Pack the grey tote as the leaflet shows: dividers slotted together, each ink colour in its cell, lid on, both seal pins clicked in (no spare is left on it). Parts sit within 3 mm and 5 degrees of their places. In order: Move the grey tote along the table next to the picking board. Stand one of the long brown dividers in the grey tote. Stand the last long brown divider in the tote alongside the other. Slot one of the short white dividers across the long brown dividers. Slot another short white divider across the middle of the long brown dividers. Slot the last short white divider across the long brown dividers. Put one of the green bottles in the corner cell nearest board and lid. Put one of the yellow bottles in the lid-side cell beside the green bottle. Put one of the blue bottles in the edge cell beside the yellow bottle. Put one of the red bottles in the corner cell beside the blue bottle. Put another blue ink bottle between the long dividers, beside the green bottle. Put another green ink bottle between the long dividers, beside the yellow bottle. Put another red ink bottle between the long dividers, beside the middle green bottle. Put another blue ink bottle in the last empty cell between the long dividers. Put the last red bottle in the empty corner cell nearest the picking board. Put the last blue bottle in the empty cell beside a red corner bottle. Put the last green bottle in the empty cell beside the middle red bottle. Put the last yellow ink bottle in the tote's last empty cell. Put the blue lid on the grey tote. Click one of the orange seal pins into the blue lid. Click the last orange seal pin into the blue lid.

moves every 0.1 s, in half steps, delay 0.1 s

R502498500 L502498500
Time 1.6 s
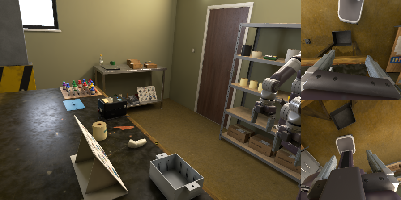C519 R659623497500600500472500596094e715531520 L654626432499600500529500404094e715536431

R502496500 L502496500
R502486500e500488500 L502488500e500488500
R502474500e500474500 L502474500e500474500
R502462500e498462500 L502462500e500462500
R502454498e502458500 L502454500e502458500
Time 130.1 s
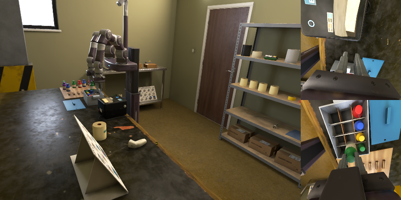C519 R360645754501600500411501454025e371528792 L395641682500600499412500452022e408520708

R510496483
R505498494
R503502499
hold
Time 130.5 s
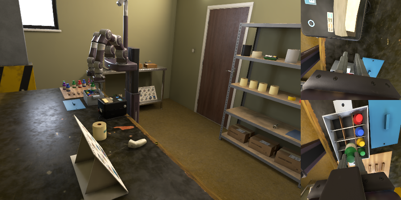C519 R362644751501600500411501454025e373529790 L395641682500600499412500452022e408520708

hold
hold
hold
R501514503
R499530502502500501500
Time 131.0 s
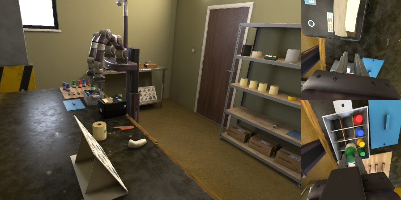C519 R362645750501600500411501454025e373530789 L395641682500600499413500452022e408520708

R499546502
R499556502
R501566503
R501568503
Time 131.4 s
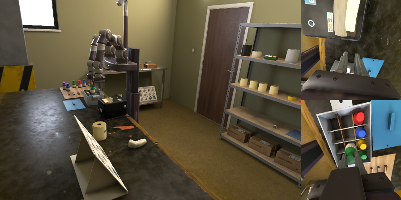C519 R362654750501600501411501454025e372537786 L395641682500600499412500452022e408520708

R500560504
R500550504e500548496 Le499502497
R501536503
R501524503
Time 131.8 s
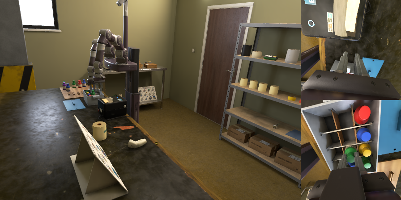C519 R362667750501600501411501454025e371548783 L395641682500600499412500452022e408520708

R501512503
R501506503499500502510
R501502503499500502503
R499496502
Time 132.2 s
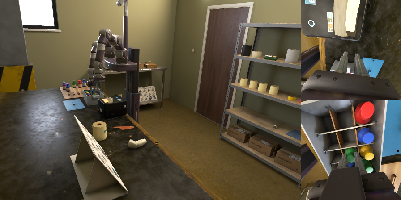C519 R362671750500600501411501454027e371552782 L395641682500600499412500452022e408520708

R499470502
R497448507
R482444534
R463456564
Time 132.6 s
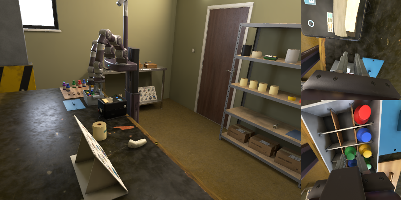C519 R361666751500600500411500454032e371547784 L395641682500600499412500452022e408520708

R446474587
R437492596501500498518
R435500602
R434502604502500501500
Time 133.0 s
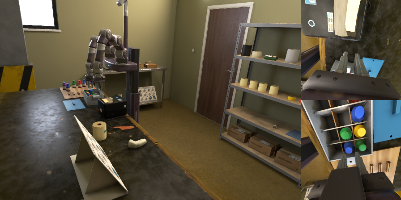C519 R352660766501600500411500454030e364538792 L395641682500600499412500452022e408520708

R436500605
R438500604
R436500603502498501500
R435500602
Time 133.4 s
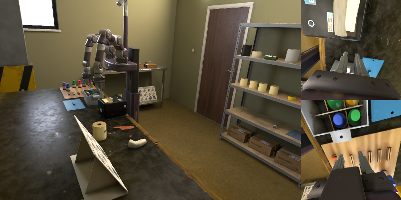C519 R338660786501600500411501454046e352536803 L395641682500600499413500452022e408520708

R434502604
R434502604503500504500
R436500605
R436500605
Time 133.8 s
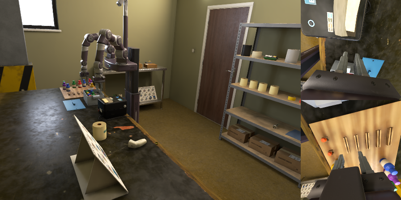C519 R325660807501600500412501453046e341535817 L395641682500600499412500452022e408520708

R436500605502498501500
R436500603
R436500605
R434500604
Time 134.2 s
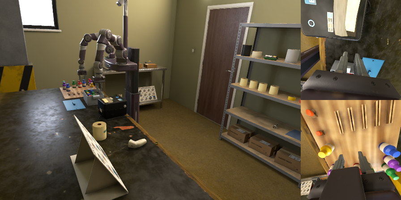C519 R312660827501600499412500452046e332536833 L395641682500600499412500452022e408520708

R436500603
R439500597
R453498577504500502500
R468496554
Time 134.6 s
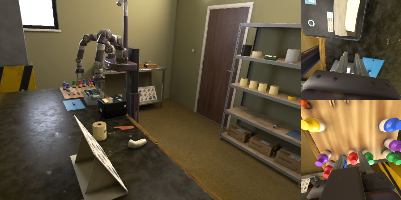C519 R299661847501600499412500452046e327539847 L395641682500600499412500452022e408520708

R484498530
hold
R499500502
hold
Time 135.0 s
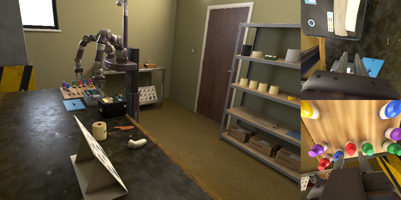C519 R294661855500600500412501452046e326541852 L395641682500600499412500452022e408520708

hold
hold
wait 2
R504498500
hold
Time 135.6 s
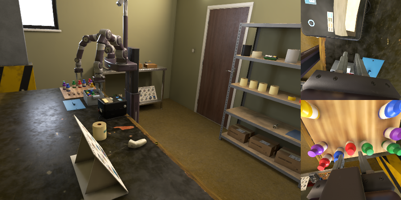C519 R294661855500600501412500452046e325541852 L395641682500600499412500452022e408520708

hold
hold
R504520497498498499496
R504542495
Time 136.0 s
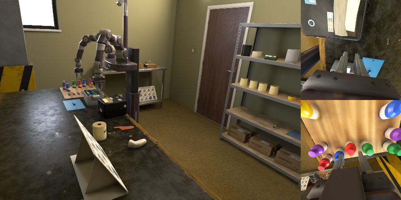C519 R294661854500600501412500452046e326541851 L395641682500600499412500452022e408520708

R506546496
R503534499
R502518501
hold
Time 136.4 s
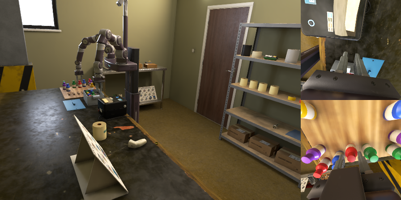C519 R295669854501600500413501451042e323548851 L395641682500600499412500452022e408520708

hold
R502498501500500500460
R502498501500500500460
R500498500500500500470
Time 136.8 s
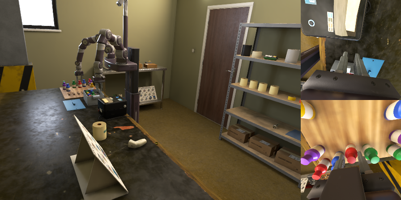C519 R295670854501600500413501451030e323548851 L395641682500600499412500452022e408520708

hold
R502494501
R502474501
R502448501
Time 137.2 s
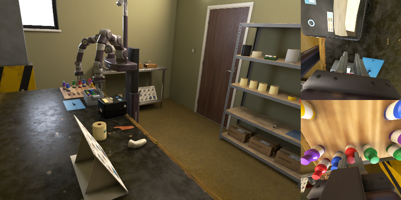C519 R295670854501600500413501451025e323548851 L395641682500600499412500452022e408520708

R504418502
R505398498
R515396483
R526410464
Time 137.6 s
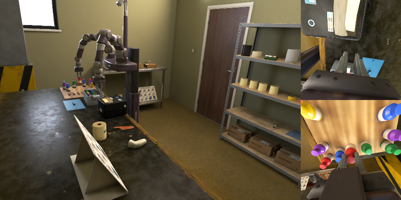C519 R295655854500600500413500451025e328535851 L395641682500600499412500452022e408520708

R542446438
R555480415
R562498405
R563500404498500499500
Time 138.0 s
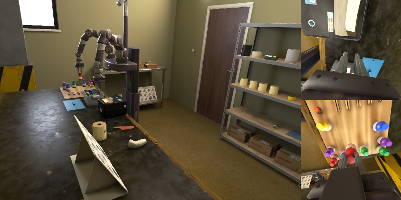C519 R302643842500600501412501452025e336524843 L395641682500600499413500452022e408520708

R565502404
R566502405
R566502405
R565500403496502498500
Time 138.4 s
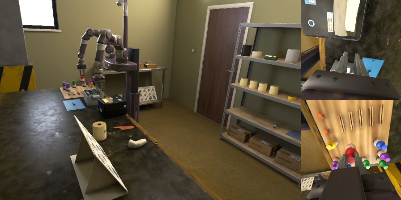C519 R315643822500600501412501452025e342521830 L395641682500600499412500452022e408520708

R565500403
R565500404
R564500406
R563502404
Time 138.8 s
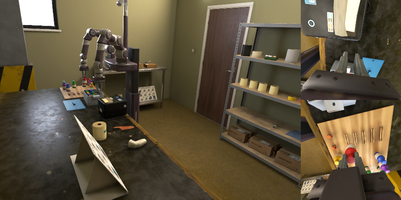C519 R328644802500600501412500453025e349521817 L395641682500600499412500452022e408520708

R565502404
R565500404
R564500406
R565500404
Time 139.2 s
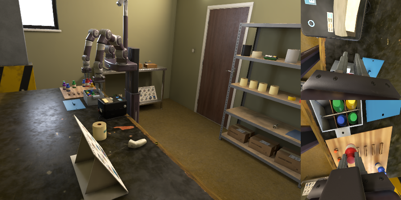C519 R340644782500600501412500453025e358523805 L395641682500600499412500452022e408520708

R565500404
R565500404499502497500
R564500406
R564500406
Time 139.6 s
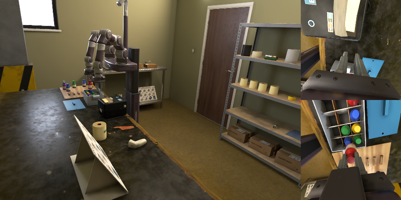C519 R353645762500600501412501453025e367526794 L395641682500600499412500452022e408520708

R559500411
R553498421
R539496445
R524494467
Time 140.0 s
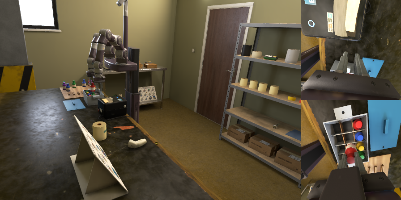C519 R365645743500600501411501454025e375532785 L395641682500600499412500452022e408520708

R514496484
R507498494
R503500499
R502502501
